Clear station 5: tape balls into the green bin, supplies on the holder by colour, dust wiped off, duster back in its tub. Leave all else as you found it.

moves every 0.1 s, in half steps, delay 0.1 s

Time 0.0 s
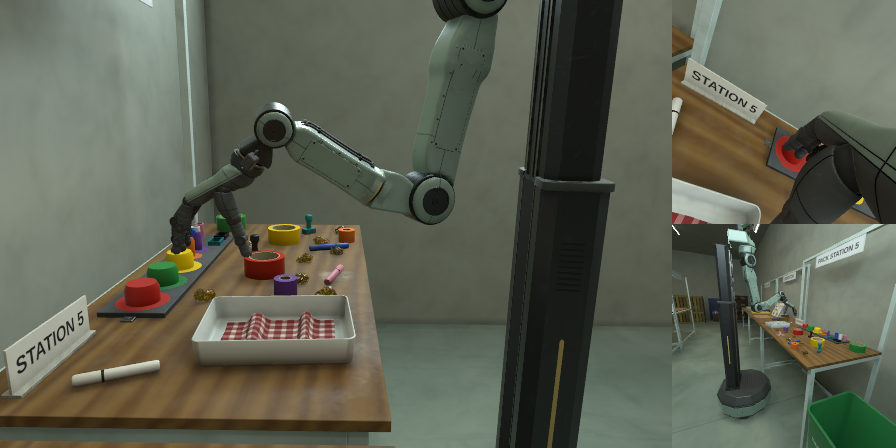C512 R438560468500600500402500518115t519487648i527625649m505626650r484626645e543539491

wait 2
Ri501500500m501500500r500488501
Ri502500500m502500500r500451492
Ri503500500m502500500r502430465
Rm502500500r503439438
Rr504471444
hold
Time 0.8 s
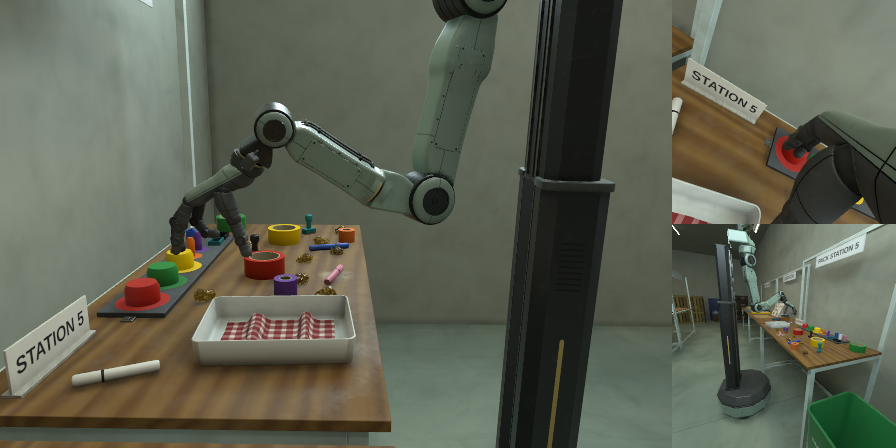C512 R438560468500600500402500518115t519487647i530625649m507626650r485554611e543539491

hold
R497502504500502500500i500499500
R488510526500512500500t500504501i500494501m500496500
R477518555500524500500t500507501i500491501m500493500
R466528578500534500500t500510501i500489500m500490500
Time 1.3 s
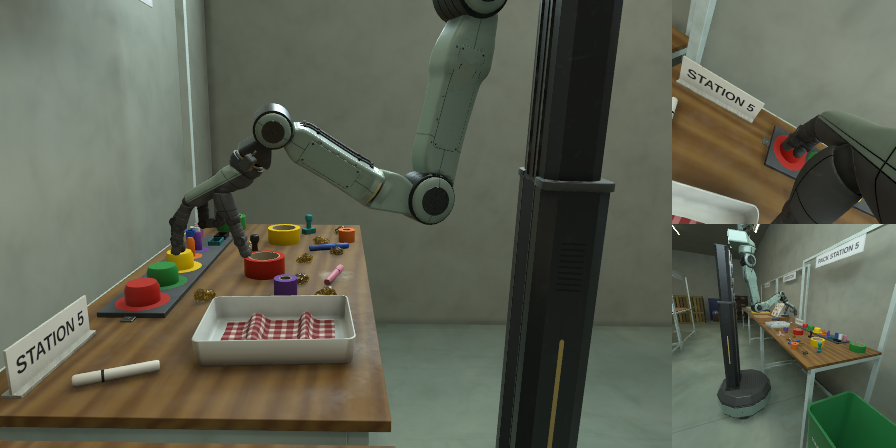C512 R437561471500600500403500522115t519488648i530623650m508625650r487548580e543539491

R460534591500542500500t500510500i500489500m500489500
R457534597500544500500t500510500i500490500m500489500
R460534593502542502500t500511500i500490500m500489500
R467534572502534502500t500511500i500489500m500489500
R479532547502522500500t500511500i500489500m500489500
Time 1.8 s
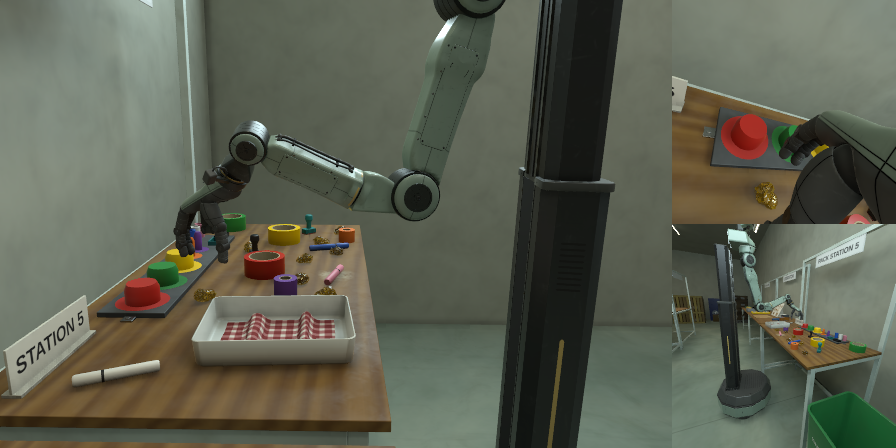C512 R427570495500600499418501557084t520504649i530605650m508608650r487548580e536537493

R490518523502510500500t500511500i501489500m500489500
R499506506t500510500i500495500m500490500
Rt500503500i500496500m500495500
Rt500502500m500496500
Rt500498500i500499500m500499500
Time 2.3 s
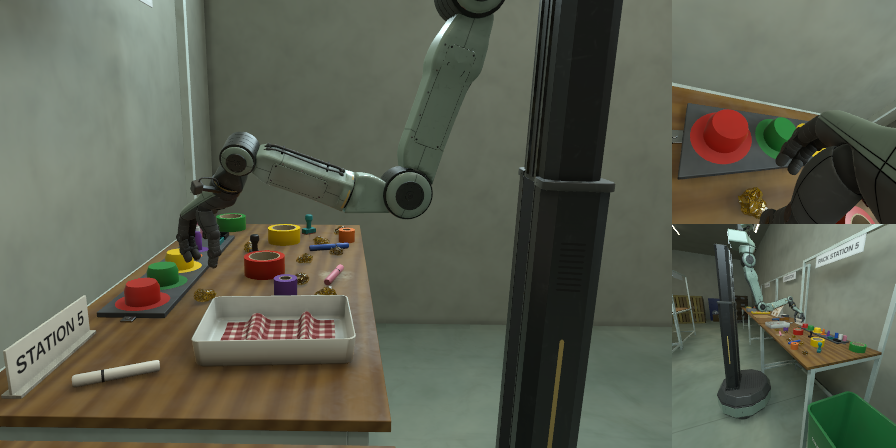C512 R424574502500600500424501565055t520519649i530592650m508593650r487548580e533536494

R498504500t500505499i500497499m500497499r500500498
R500526500t500502500i501500500m501500500r500500499
R500550500t500503500i500499500m500498500
R502562500502502500500i500501500m500501500
R500562502502502502500
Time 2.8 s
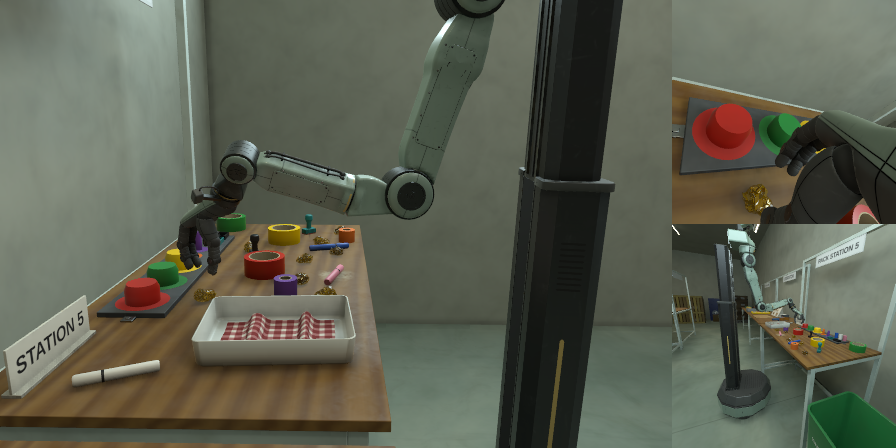C512 R424580501501600500424501565051t520521649i531590650m508591650r487548579e534537494

R500554502i500501500m500501500
R500542500
R500522500
hold
hold
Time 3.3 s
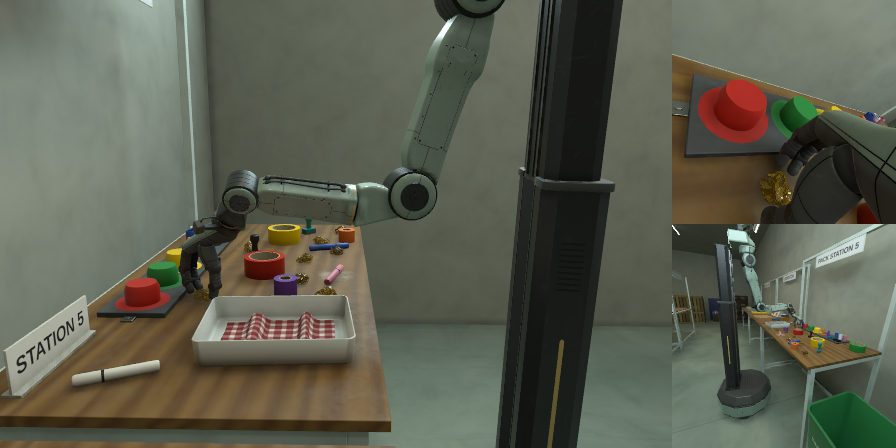C512 R424593502500600500424500565051t520521649i531591650m508591650r487548579e536537494

hold
R502504500
R502508500
R500510500
R500510500498500500500
R500510500
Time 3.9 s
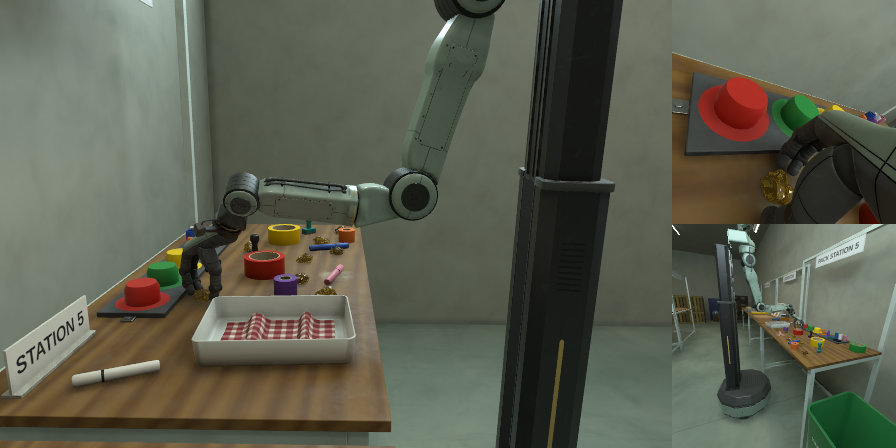C512 R424594502500600501424499565051t520521649i531591650m508591650r487548579e536537494

R500510500500500500500
R500500500
hold
hold
hold
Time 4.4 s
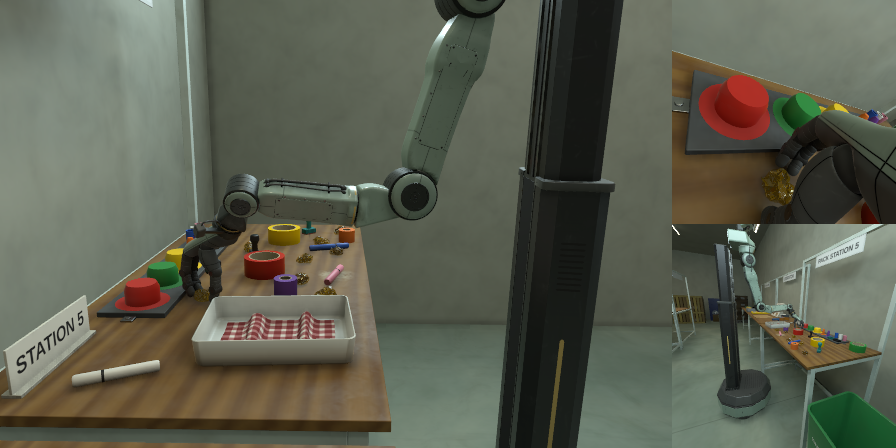C512 R424595502500600500424500565051t520521649i531591650m508591650r487548579e536537494

hold
hold
R500500500
R500498500t500504500i500497500m500497500
R502496500t500507500i500493500m500493500
Rt500510500i500490500m500490500
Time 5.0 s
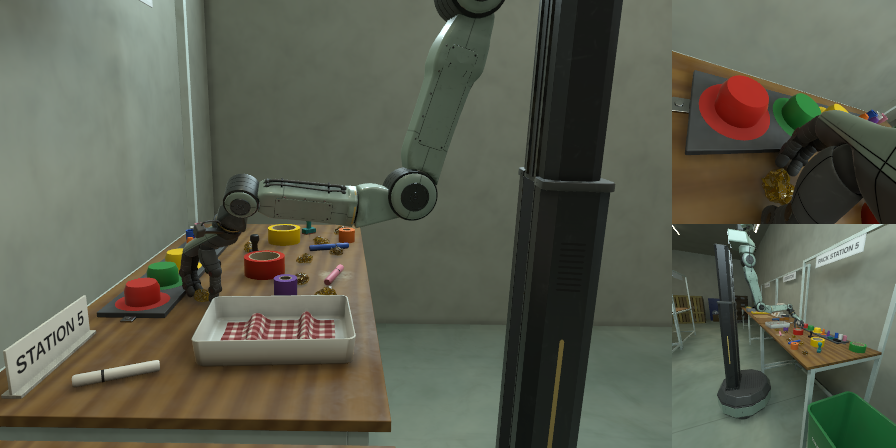C512 R424595502500600500424500565047t520523649i531590650m508590650r487548579e536537494

Rt500511500i500489500m500489500
Rt500510500i500489500m500489500
Rt500510500i500489500m500489500
Rt500510500i500494500m500495500
Rt500505500i500493500m500494500
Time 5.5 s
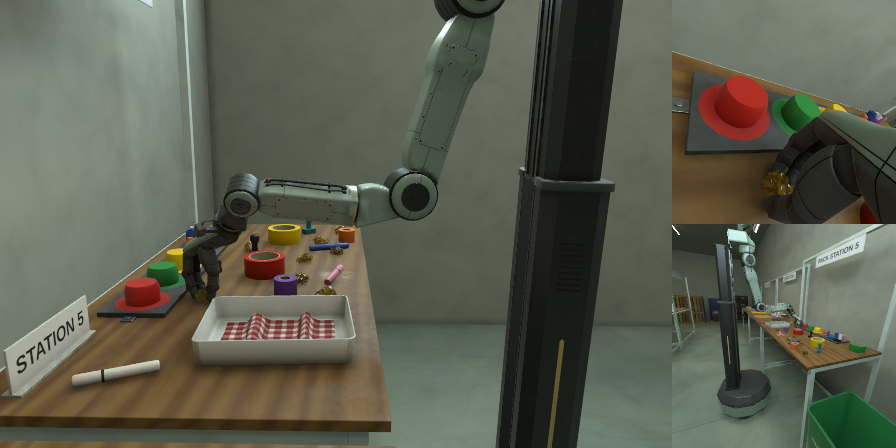C512 R424595502500600500424500565020t519536649i531575651m508574650r487548579e536537494

Rt500506498i499495499m500496499
Rt502517494i498488496m500490496r500501498
Rt503526491i497485495m499487494r500500496
R500496500t502522493i498488496m499489495
R500476500m499492497r500500497
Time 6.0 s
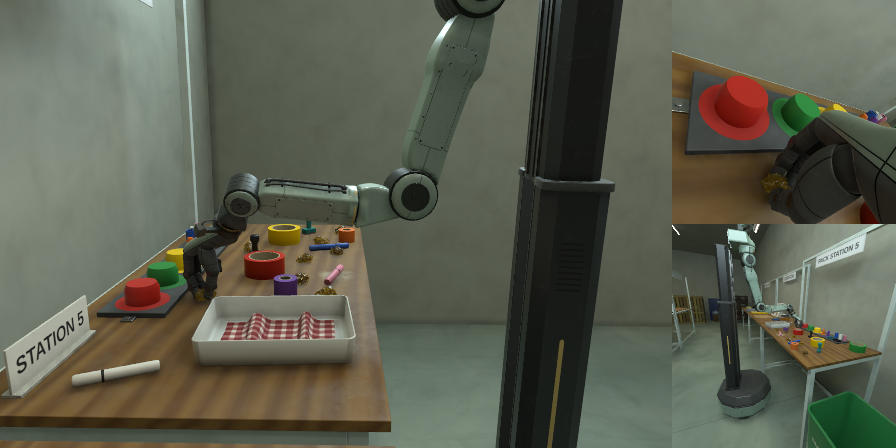C512 R424594502500600500424500565004t520545647i530568649m508567648r487548576e536537494

R500452500t502514495i499492497r500500497
R500436500t502512496m500495498r500500497
R500430500t501511497i499493498m500495498r500500497
R498436500t501509497i499494498m500496498r500501497
R498450500t501508498m500496499r500501497
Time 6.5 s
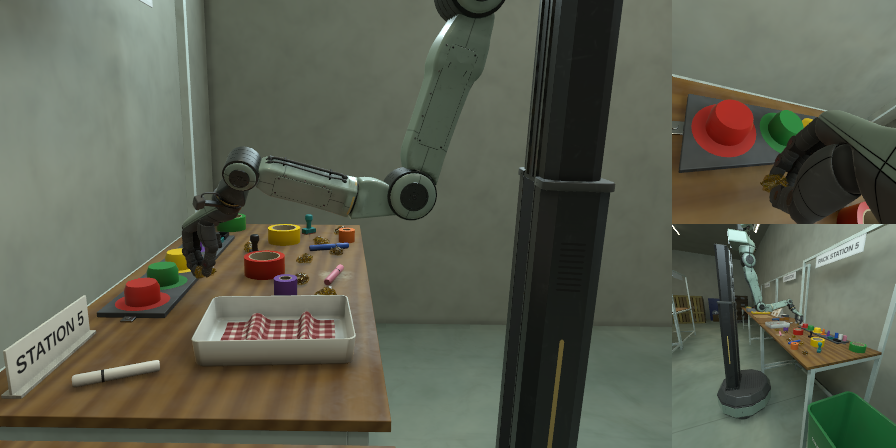C512 R425579502499600500424500565003t520545647i531567650m508567649r487548572e536537494

R500474500t501507498i499495499m500497499r500501497
Rt501505498i499496499
R500500500t500505499m500497499r499501498
Rt500504499i499497499m500498500r499502499
R500494500t500503500r500501501
R500468500r500500502
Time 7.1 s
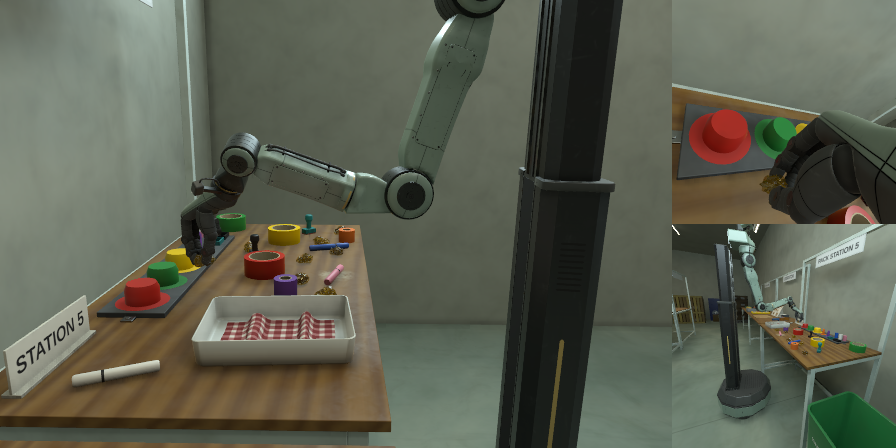C512 R424574502500600500424500565005t519543648i531567650m508567649r486550568e534537494

R500438500t500503499i500498499m500499499r500499504
R500416500i500498500r500499504
R500402500t500502500m500499500r500499504
R498398500r500499504
R498398500t500502500r500499503
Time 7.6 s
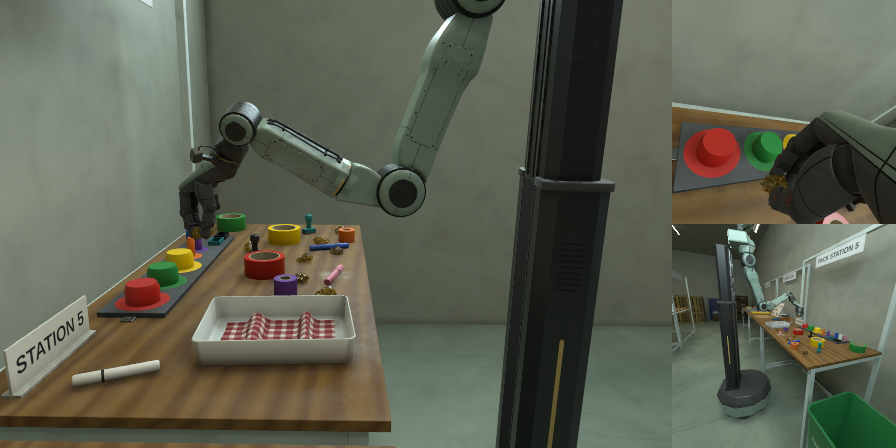C512 R425556502499600500424499565006t519542649i531568650m508568650r486550573e529535493

R500396500r500499503
R500400500m500498499
R500414500r500500502
R500434500
R498462500
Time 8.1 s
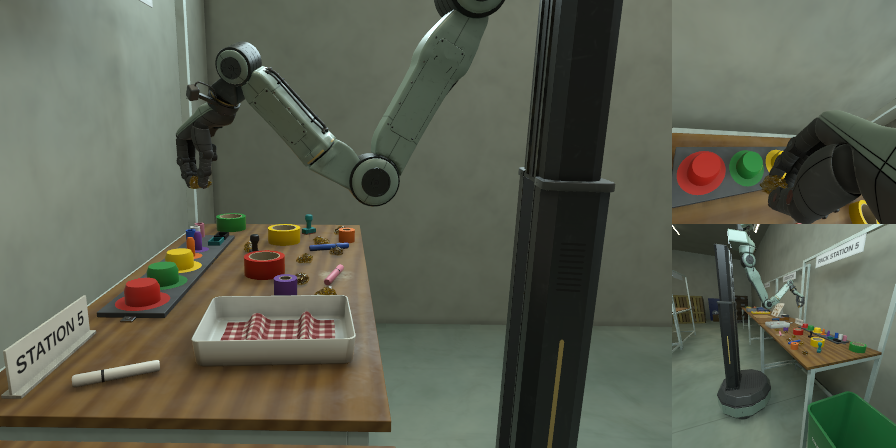C512 R424529502499600500424499565007t519542649i531567650m509567650r486548577e515529492

Rr500500501
R500500500
hold
hold
B500500502
B499500505
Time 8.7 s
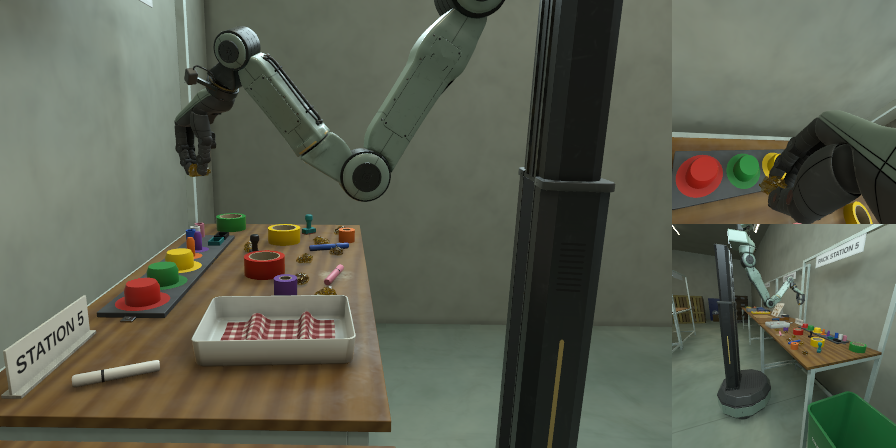C512 R424524502500600500424500565007t519541649i531567650m509567650r486549578e512527491

B497500509
B496500513
B496500517
B495500520
B494500524
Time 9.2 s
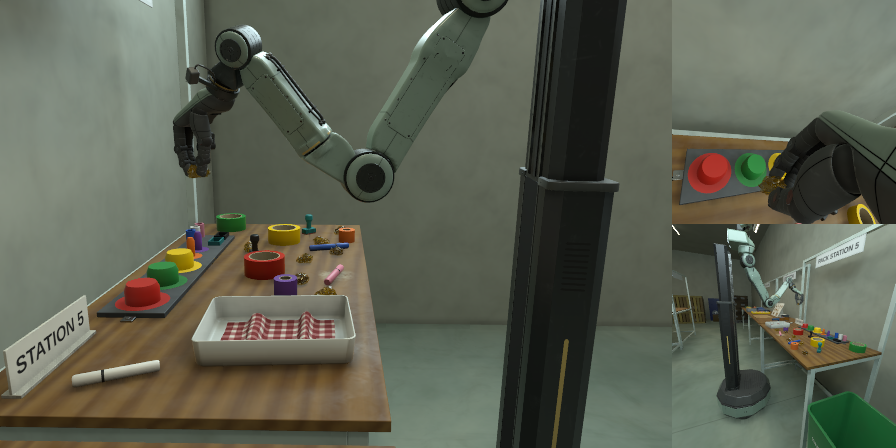C512 R426524495500600500422500562007t519541649i531567650m509567650r486549578e513527488

R500500498 B494500527
B493500530
B492500533
B490500537
B490500540
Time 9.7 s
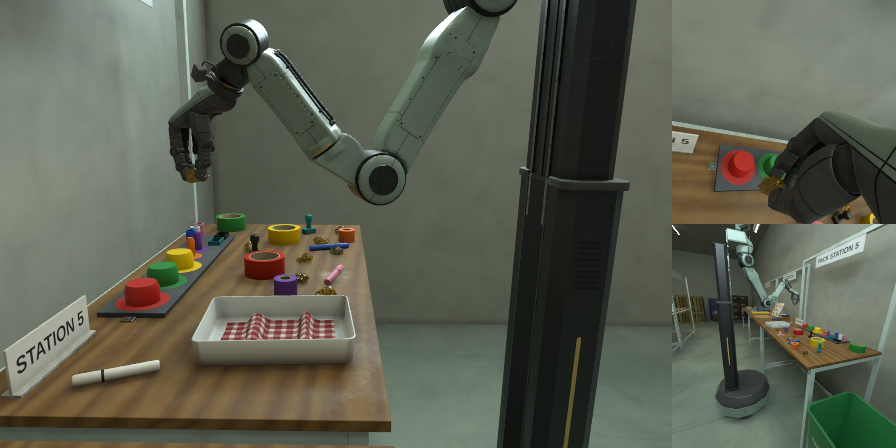C512 R430525477500600500415500553007t519541649i531567650m509567650r486549578e518527480

B489500543
B489499546
B488499549
R500500498500498500500 B487499551
B486499553
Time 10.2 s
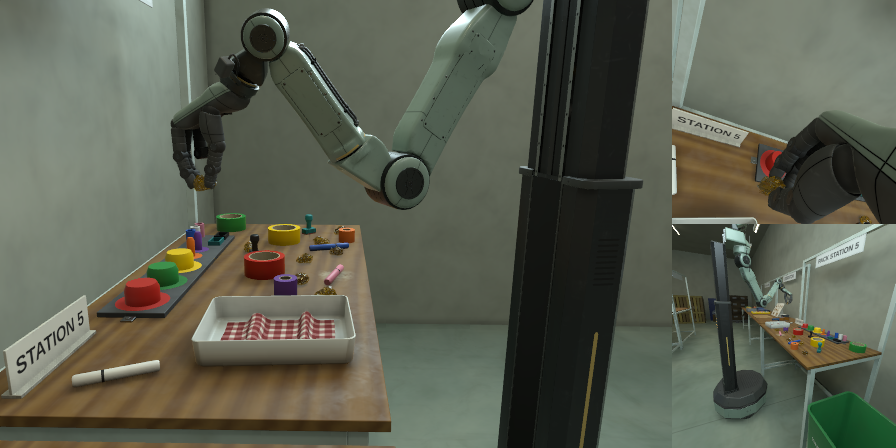C512 R441525451500600500407500538007t519541649i531567650m509567650r486549578e527527469

R502498500500500500500 B486499555
B486499558
B485499560
B484499562
B484499563
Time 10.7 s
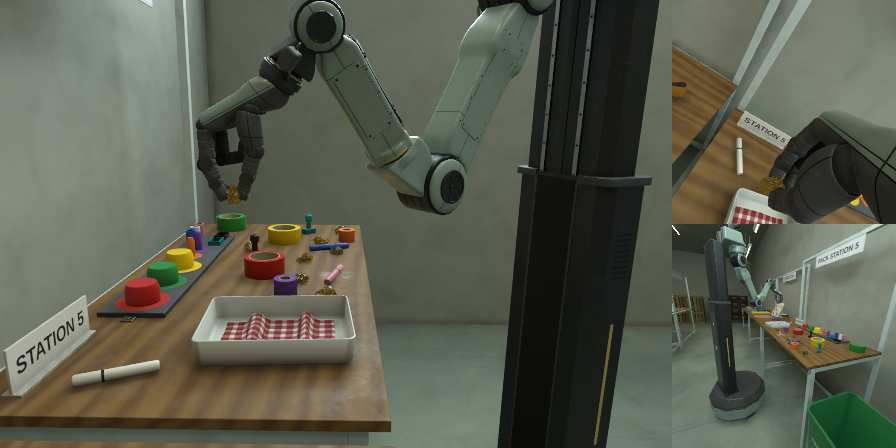C512 R462524420500600500401500516007t519541649i531567650m509567650r486549578e542527457

B484499565
B484499566
B483499567
B483499568
B483499569
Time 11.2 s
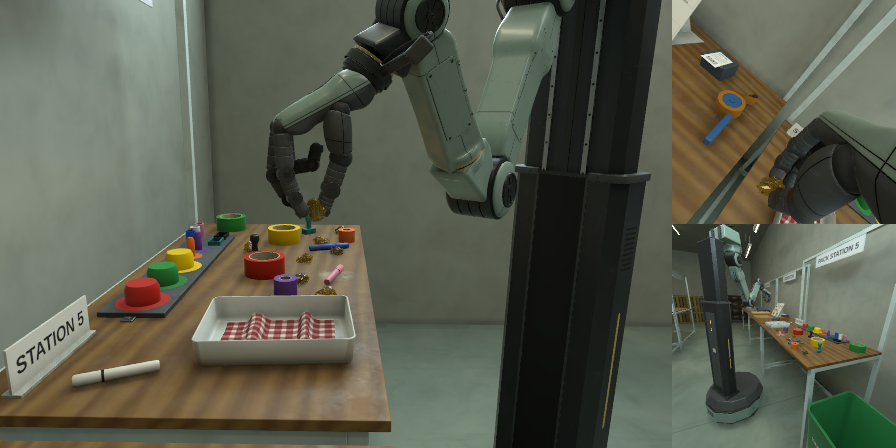C512 R493524392500600500400500491007t519541649i531567650m509567650r486549578e561527447

B482499570
R500500500 B482499570
B483499570
B483498570
B482498570
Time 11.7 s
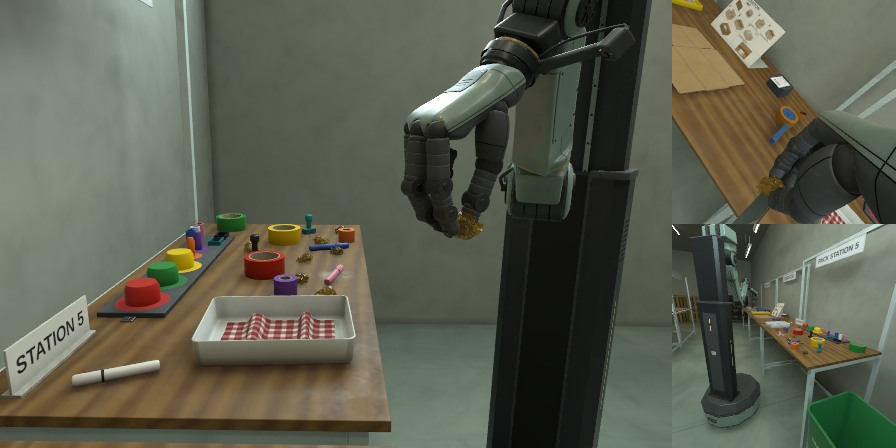C512 R534524371500600500407500464007t519541649i531567650m509567650r486549578e584527443

B482498569
B483499567
B483498567
B483498568
B483498566
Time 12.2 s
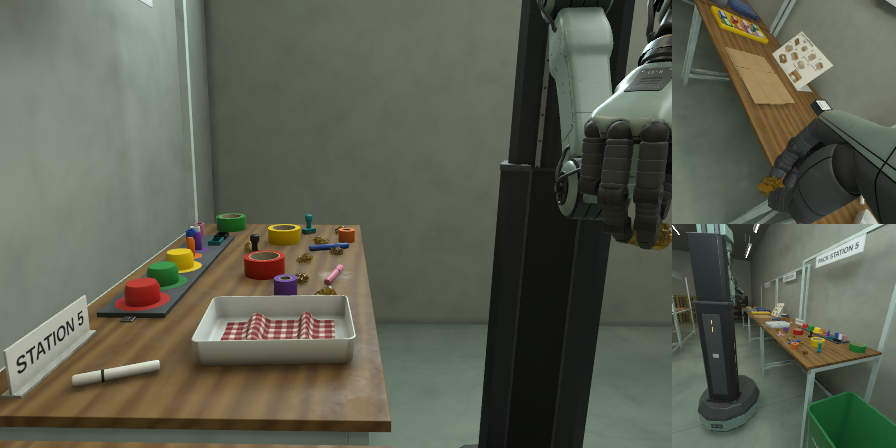C512 R578524362500600500420500440007t519541649i531567650m509567650r486549578e607527445

B484499563
B485499562
B485498562
B485498560
B485499557
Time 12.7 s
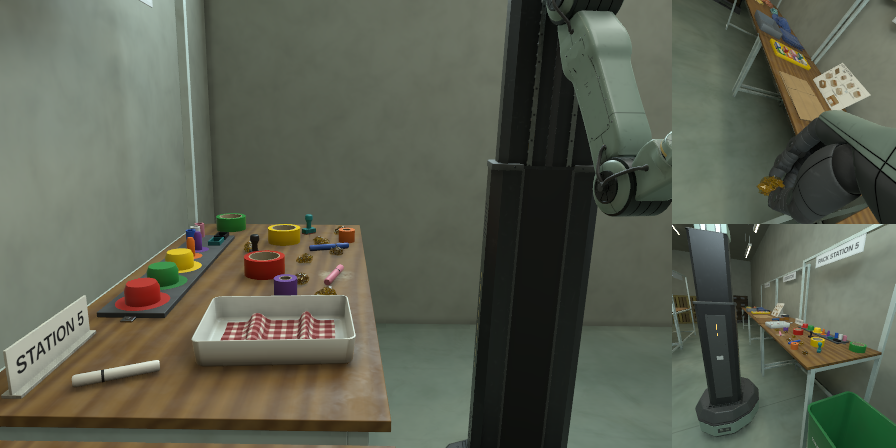C512 R620524365500600500438500422007t519541649i531567650m509567650r486549578e628527452

B486499554
B487499553
R498500500 B488499551
B488499549
B489499546
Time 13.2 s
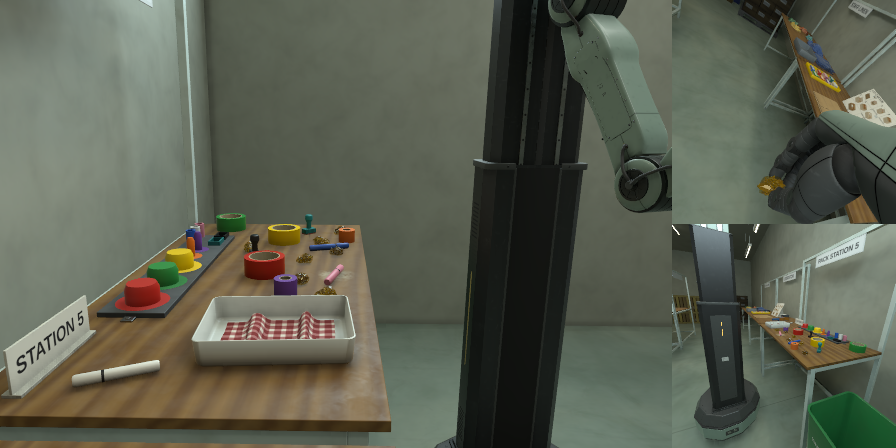C512 R654524376500600500455500410007t519541649i531567650m509567650r486549578e643527463

B490499542
R498500500 B490499539
B491499537
B492499534
B493499530
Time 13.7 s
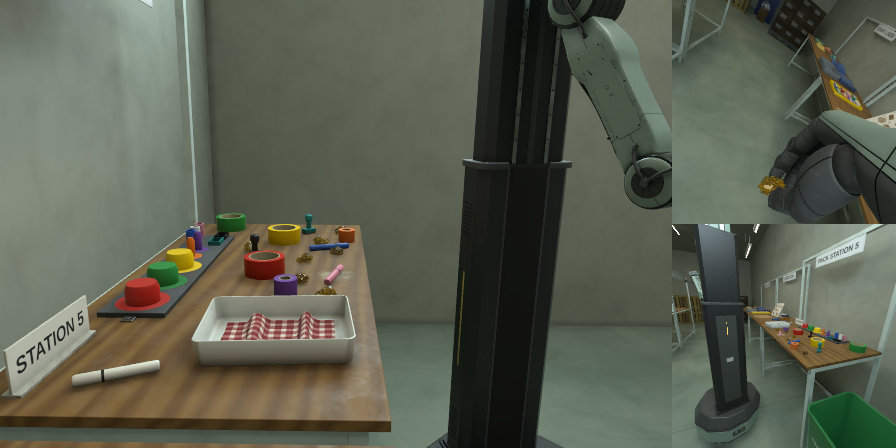C512 R678525388500600500471500404007t519541649i531567650m509567650r486549578e653527472

B494499527
B494499524
R498500500 B495499520
B496499516
B497499513
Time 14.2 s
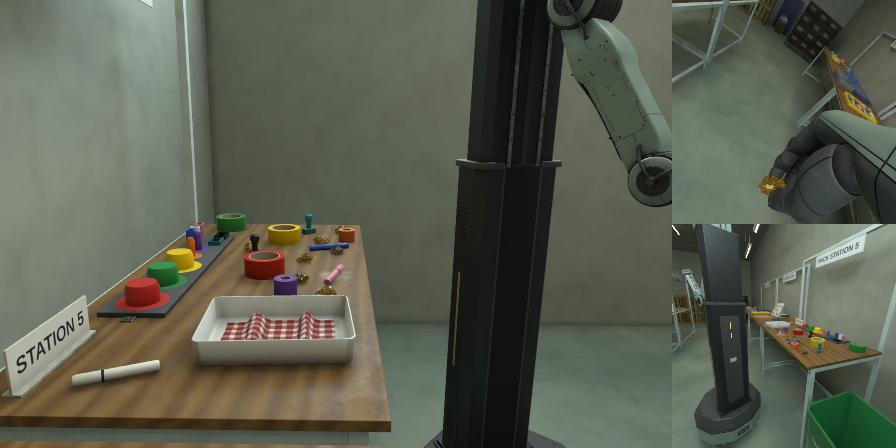C512 R691525398500600500480500402007t519541649i531567650m509567650r486549578e658527479

R498500498 B498499510
B499499506
hold
B497499498
B493499491
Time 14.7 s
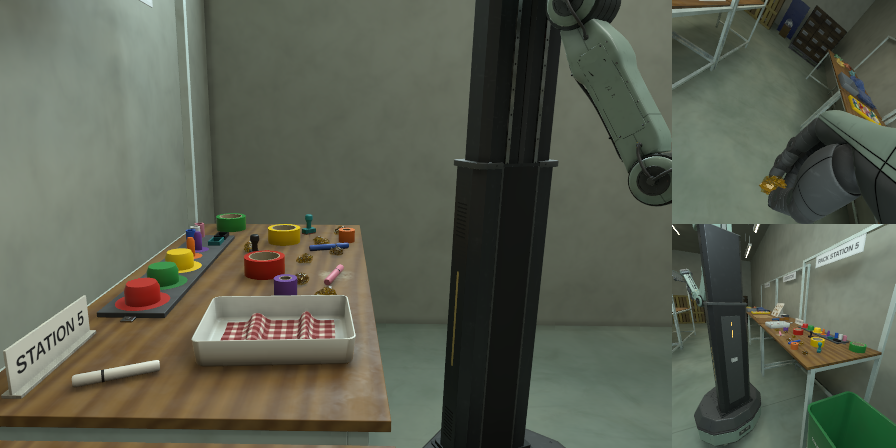C512 R695524401500600500483500401007t519541649i531567650m509567650r486549578e659527481

B487499481
B482499472
B477500463
R496498501 B473500455
B469501448
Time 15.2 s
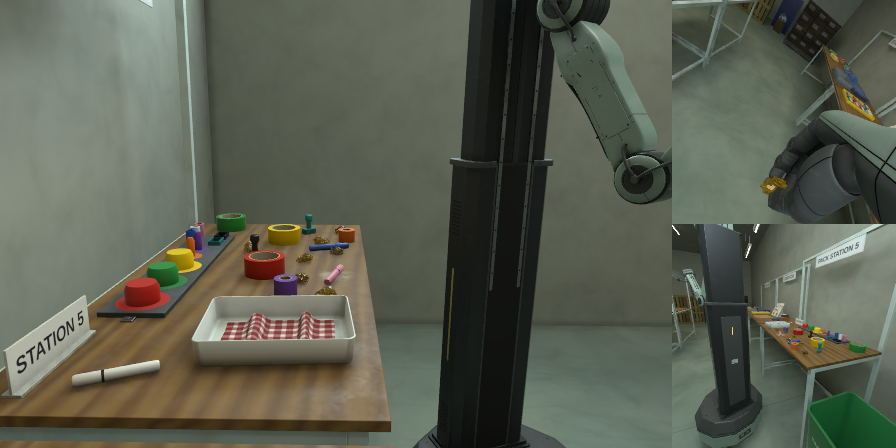C512 R685525405500600500478500402007t519541649i531567650m509567650r486549578e653527487

B465502441
R498500502500502500500 B462503437
B458503435
R500498502 B455504433
B453504430
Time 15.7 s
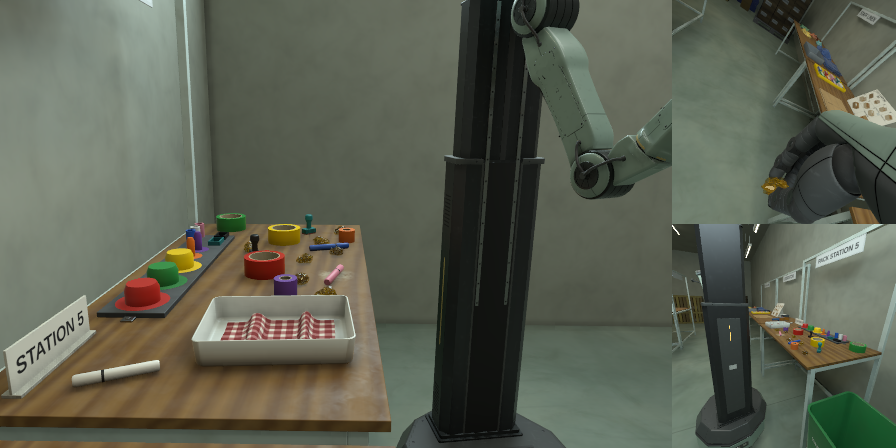C512 R652525414500600500459500409007t519541649i531567650m509567650r486549578e637527501

B452505430
B450505429
B449505430
B449505432
B449505433
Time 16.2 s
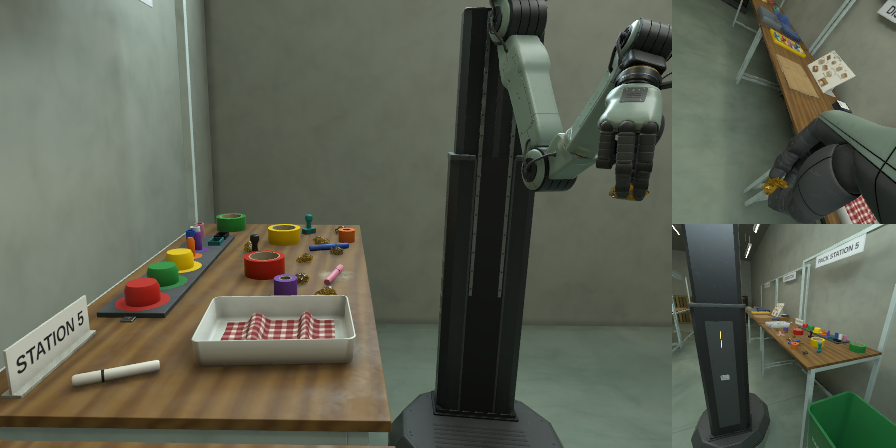C512 R611525437500600500437500422007t519541649i531567650m509567650r486549578e619527525

B450505436
B451505439
B453504441
B456504445
R502500498 B458504448
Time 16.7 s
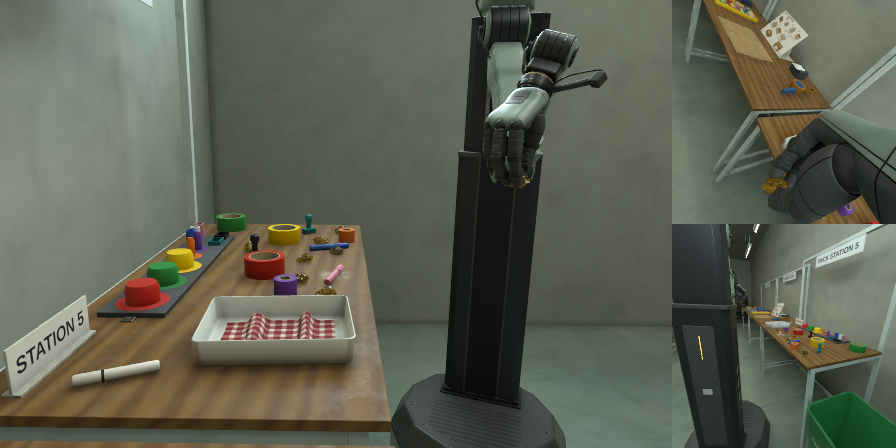C512 R578524471500600500419500441007t519541649i531567650m509567650r486549578e609527553

B461503453
B465503458
B469503461
B473503468
R501502496 B477502475
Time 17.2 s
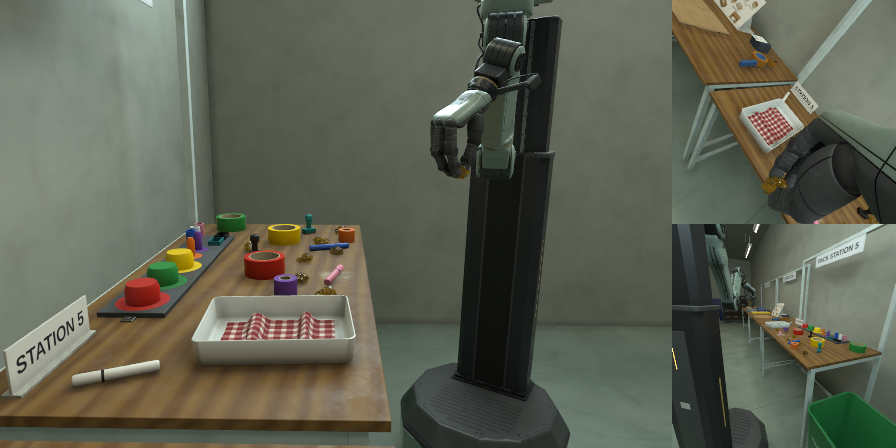C512 R560524501500600500409500458007t519541649i531567650m509567650r486549578e606527576

B482502483
R503500496 B487502488
B492502492
hold
hold
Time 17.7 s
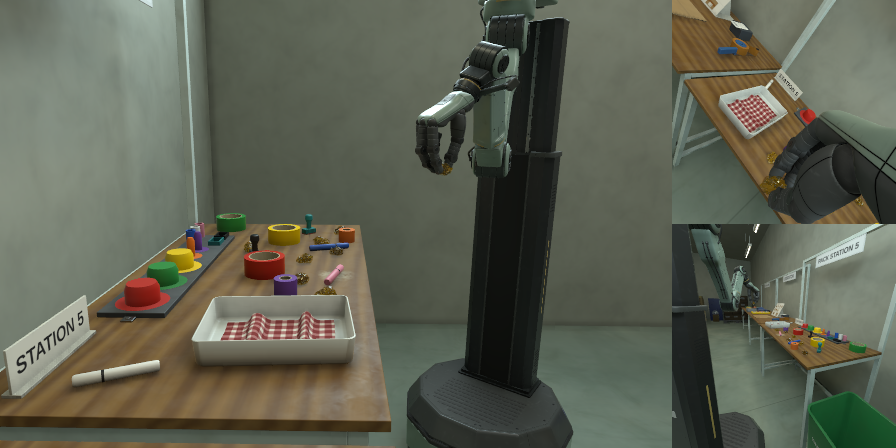C512 R556524514500600500406500465007t519541649i531567650m509567650r486549578e607527585

hold
hold
hold
R502500502500498500500
R500500500
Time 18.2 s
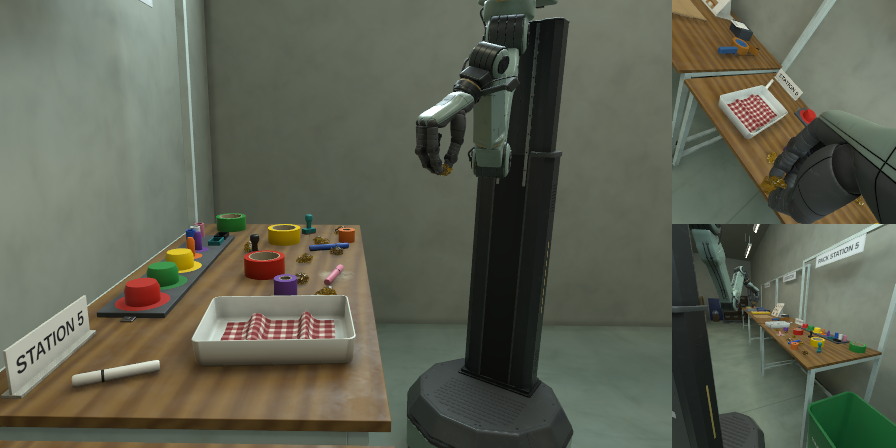C512 R556524514500600500406500465007t519541649i531567650m509567650r486549578e607527585

hold
hold
hold
B500500500
R500506500e500506500
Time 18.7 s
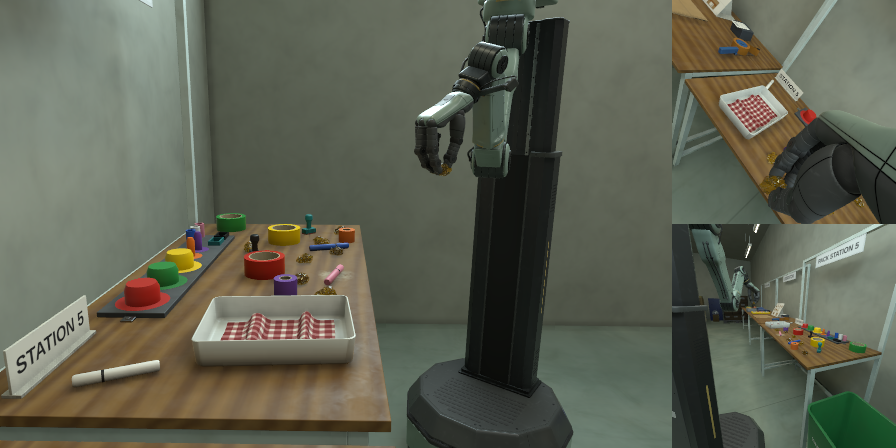C512 R556525514500600500406500465007t519541649i531567650m509567650r486549578e607527585

R500518500e500518500
R500530500e500530500
R500540500e500538502
R500550500e503544507
R500548500e501544504
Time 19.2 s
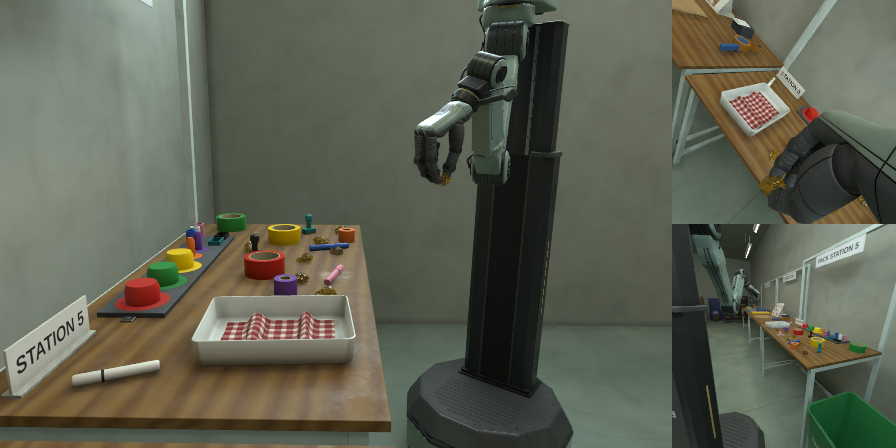C512 R556531514500600500406500465007t519541649i531567650m509567650r486549578e607533585

R500542500e500542500
R500542500e500542500
R500542500e500542500
R500540500e500540500
R500538500e500538500
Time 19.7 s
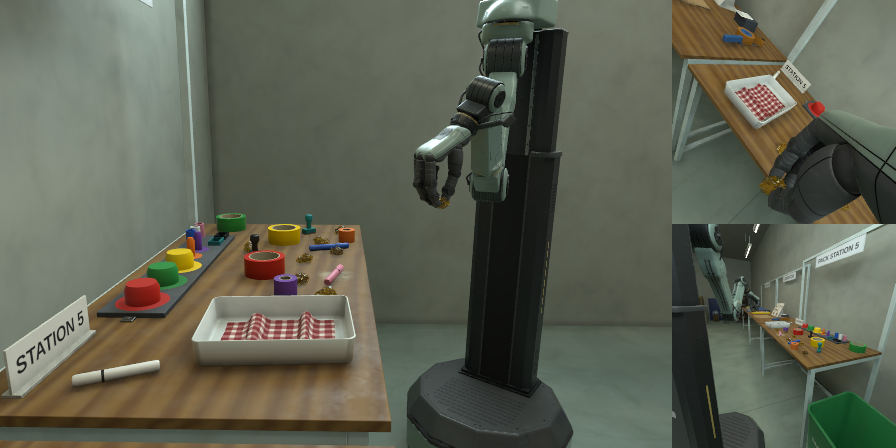C512 R556544514500600500406500465007t519541649i531567650m509567650r486549578e607545586

R500538500e500538500
R500536500e500538498
R500536500e500538498
R500538500e500538500
R500538500e500538500
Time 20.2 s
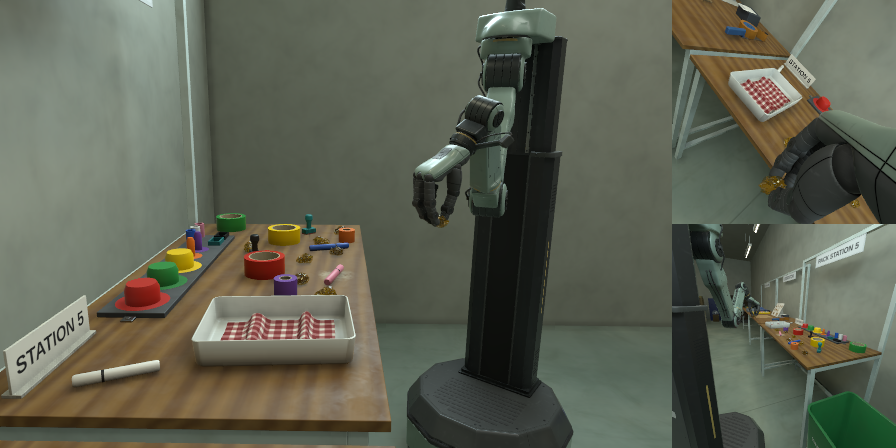C512 R556555514500600500406500465007t519541649i531567650m509567650r486549578e607556586

R500532500e498538498
R500522500e497532491
R500510500e497518493
hold
hold
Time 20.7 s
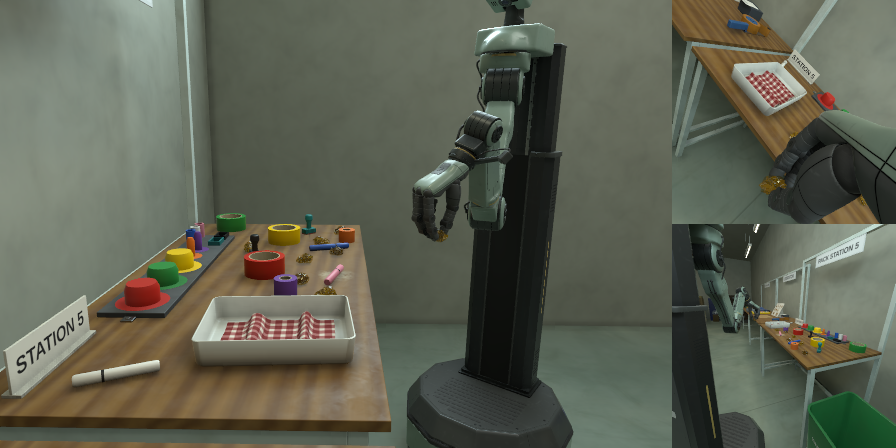C512 R556562514500600500406500465007t519541649i531567650m509567650r486549578e607565585

hold
hold
R476486515500500502500
R447472530499500504500
R418478546499498506500
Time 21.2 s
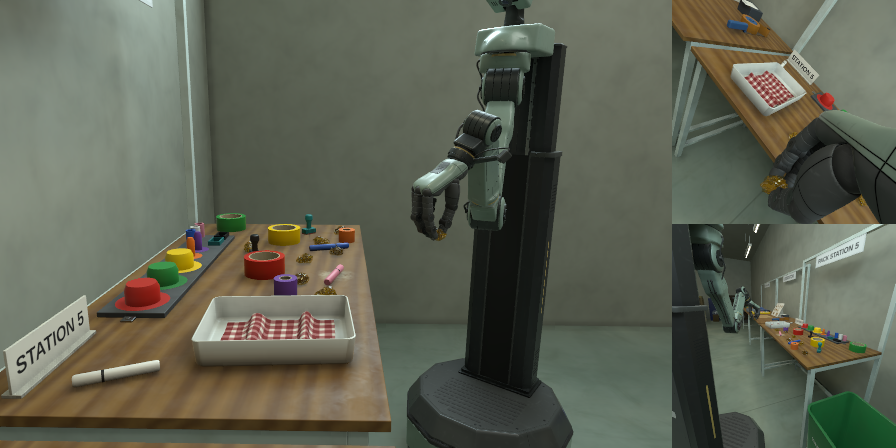C512 R554561515499600500407499465007t519541649i531567650m509567650r486549578e606565585

R400492560499498508500
R393496567499498510500
R396496569499498510500
R402496576499500510500
R405498583500500510500
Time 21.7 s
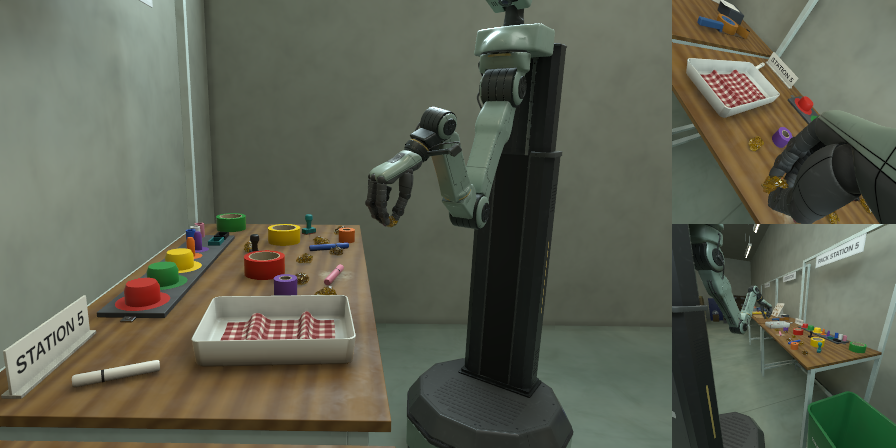C512 R527557531492600499408492463007t519541649i531567650m509567650r486549578e595565593

R408498587503500509500
R414500590503500509500
R421500595501500508500
R426500600503502509500
R432500605503502509500
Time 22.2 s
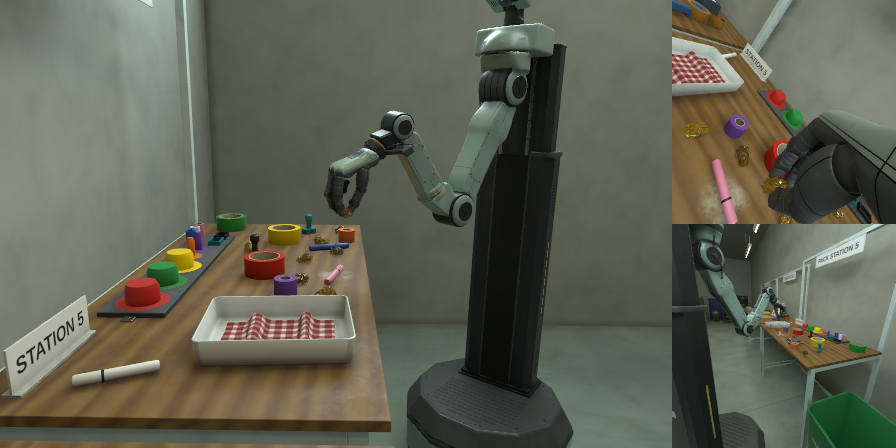C512 R502557556485599500409486462007t519541649i531567650m509567650r486549578e586566605

R435502608503500507500
R441504610505502505500
R445504613505502505500
R452506616506502503500
R458506617
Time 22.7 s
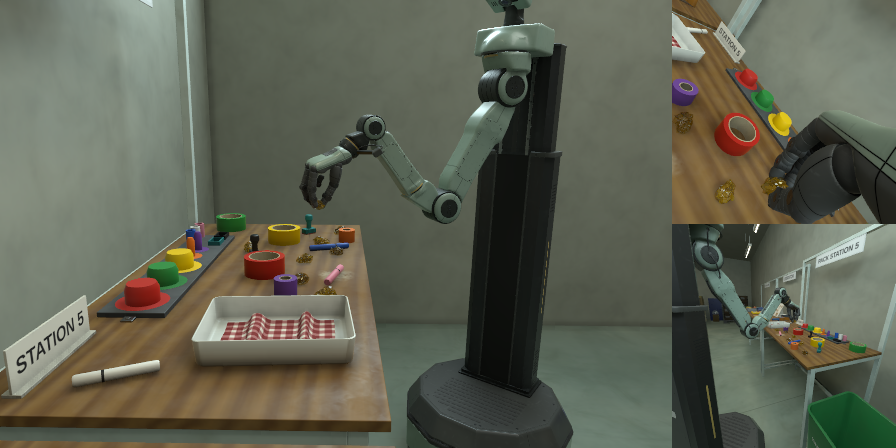C512 R484557587480598503409483462007t519541649i531567650m509567650r486549578e580566618

R464510618504502501500
R470512621504504499500
R476514622504504499500
R481518623504504499500
R487520624505504497500
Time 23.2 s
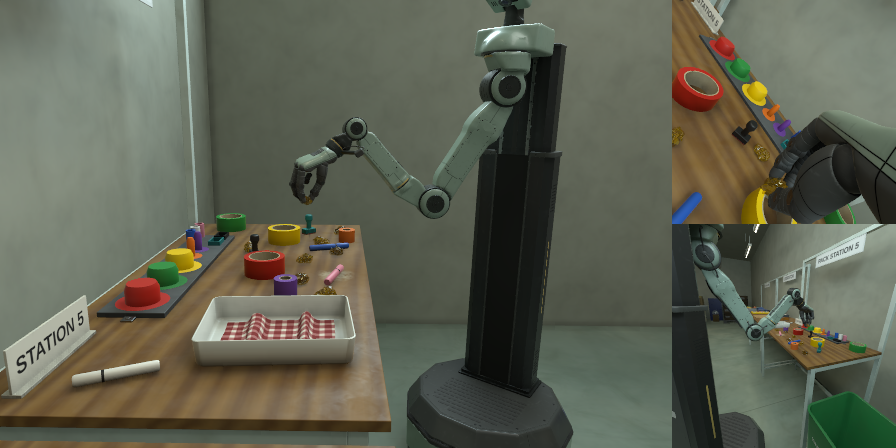C512 R474560621481598507408485464007t519541649i531567650m509567650r486549578e576565632

R491522624503504496500
R498526623501504494500
R504532622501504494500
R510536621501506494500
R514538619499506494500
